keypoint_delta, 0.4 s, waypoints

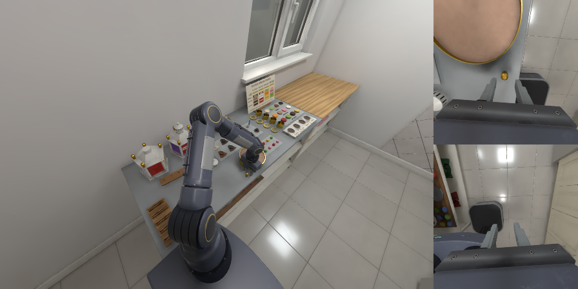R 452 482 -85, 0 100 0, 68 0 -73, 35. L 186 733 484, 0 100 0, 64 0 -77, 41. Base. Head 47 46. Camera 796, 0 72 69, 100 0 0

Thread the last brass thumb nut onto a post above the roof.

R500500500 L500538505500499500499499500 B500500500 E499500
